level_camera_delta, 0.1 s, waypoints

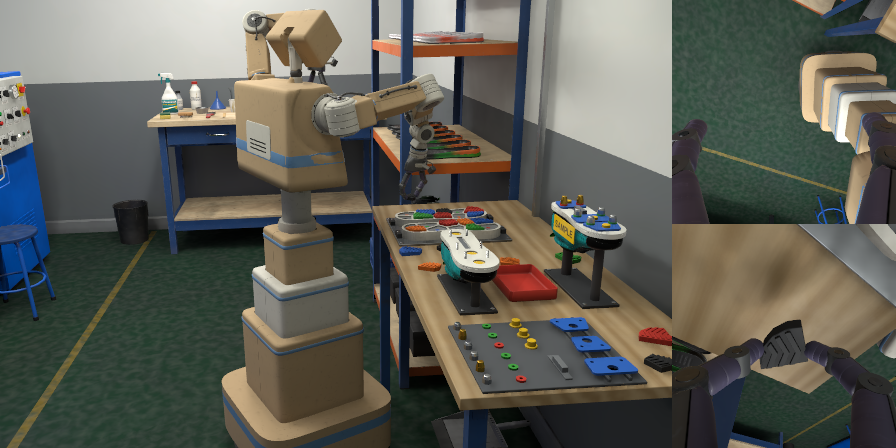R 252 582 2190, -12 98 17, -82 0 -58, 33, tips 0 -25 146, 0 25 146. L -77 265 2491, 0 100 0, 49 0 -87, 126, tips 0 75 146, 0 -74 147. Base. Camera 649, -1 30 95, 100 2 0

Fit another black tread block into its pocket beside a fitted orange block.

R494496451499439500486t500508498i500488497 L500500500500500500500 B500500500
